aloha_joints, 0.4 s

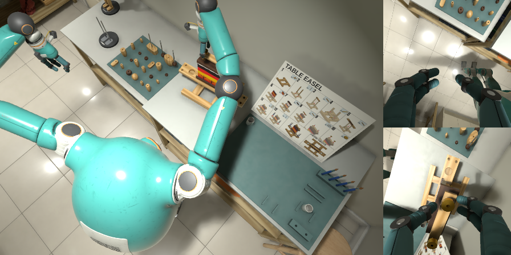R joints 127 37 -73 47 -81 106 -147, 621 -100 293, 2 0 -100, 99 11 2, 37, tips 0 -27 145, 12 26 146, -12 27 146. L joints 79 121 -36 110 -59 103 -67, 341 441 302, 0 0 -100, 0 -100 0, 30, tips 0 25 146, 12 -23 147, -12 -23 147. Torso joints 418. Base. Camera -25 -278 1102, 33 13 -93, 32 -95 -2
[1.386, 2.112, -0.625, 1.925, -1.026, 1.802, -1.168, 0.24, 0.000, 0.025, 0.146, 0.012, -0.023, 0.147, -0.012, -0.023, 0.147, 2.218, 0.653, -1.277, 0.817, -1.415, 1.854, -2.571, 0.29, 0.000, -0.027, 0.145, 0.012, 0.026, 0.146, -0.012, 0.027, 0.146, 0.418, 0.000, 0.000, 0.000]

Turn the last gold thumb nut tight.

[1.386, 2.111, -0.625, 1.925, -1.027, 1.802, -1.167, 0.24, 0.000, 0.025, 0.146, 0.012, -0.023, 0.147, -0.012, -0.023, 0.147, 2.203, 0.660, -1.264, 0.834, -1.423, 1.848, -2.858, 0.29, 0.000, -0.027, 0.145, 0.012, 0.026, 0.146, -0.012, 0.026, 0.146, 0.418, 0.000, 0.000, 0.000]
